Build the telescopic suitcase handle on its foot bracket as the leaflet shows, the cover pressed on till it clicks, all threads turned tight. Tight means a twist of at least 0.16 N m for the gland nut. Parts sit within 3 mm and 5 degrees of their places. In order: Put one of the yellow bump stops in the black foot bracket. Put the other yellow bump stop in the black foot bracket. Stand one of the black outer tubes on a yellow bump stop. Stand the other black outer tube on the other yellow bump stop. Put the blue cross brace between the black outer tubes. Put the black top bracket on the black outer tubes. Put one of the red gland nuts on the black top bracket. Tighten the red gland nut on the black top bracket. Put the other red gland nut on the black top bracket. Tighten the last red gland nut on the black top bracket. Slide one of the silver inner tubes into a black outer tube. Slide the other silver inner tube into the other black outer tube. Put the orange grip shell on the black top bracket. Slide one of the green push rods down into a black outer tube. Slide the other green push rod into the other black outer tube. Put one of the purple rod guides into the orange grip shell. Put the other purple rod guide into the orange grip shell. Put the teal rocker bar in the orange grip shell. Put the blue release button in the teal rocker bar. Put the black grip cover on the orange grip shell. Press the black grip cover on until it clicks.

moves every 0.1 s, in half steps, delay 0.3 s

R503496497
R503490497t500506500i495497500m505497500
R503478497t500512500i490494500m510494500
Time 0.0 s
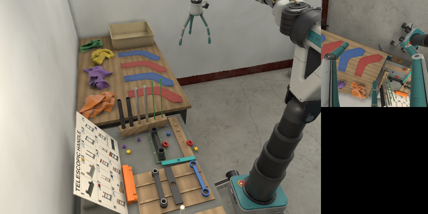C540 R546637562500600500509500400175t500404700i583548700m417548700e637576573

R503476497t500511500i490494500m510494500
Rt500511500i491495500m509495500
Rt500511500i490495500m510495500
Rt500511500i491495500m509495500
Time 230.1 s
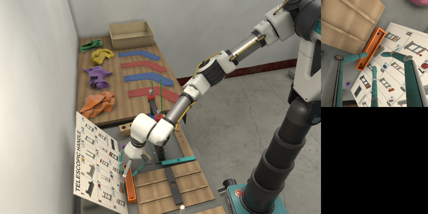C540 R459714388468594491408467477051t500468700i528516699m473516699e551625451

Re496510501
Re494518505
R502494499e490524510
Re490530513
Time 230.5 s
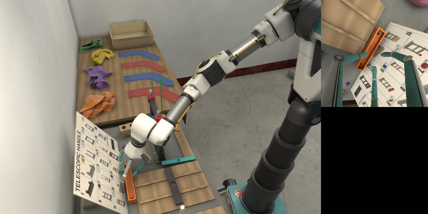C540 R459714388468594491409467477051t500468700i528516699m473516699e551625451

Re488534514
Re488534514
Re489534512
Re489532509
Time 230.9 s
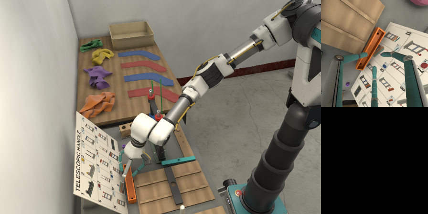C540 R459714388468594491409467477051t500468700i528516699m473516699e551630454

R503498497e489532509
Re489530509
Re489526506
Re493518503
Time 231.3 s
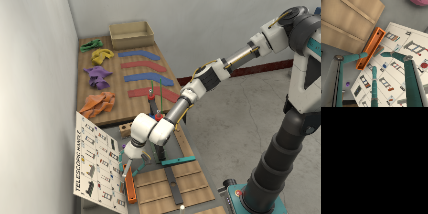C540 R459714388468594491409467477051t500468700i528516699m473516699e549636457

R503498497
hold
hold
R502506499503500495500t500499500m499501500
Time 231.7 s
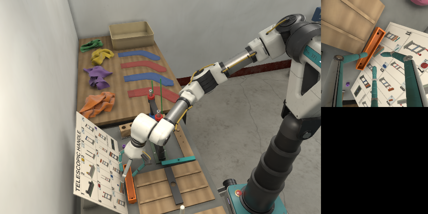C540 R459714388468594491409467477051t500468700i528516699m473516699e547641459

R502512496504500489500t500494500i505503500m494503500
R501514494504502486500t500493500i506503500m494504500
R501516494506502485500m495503500
R499516496506502485500
R500518497506500485500
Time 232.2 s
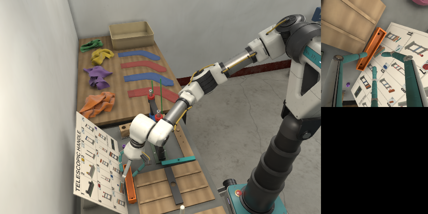C540 R459715388471595492408470476055t500466700i529517699m471517699e547641456

R502524496503500487500
R503532497501500492500
R503534497
R502532499502500499500
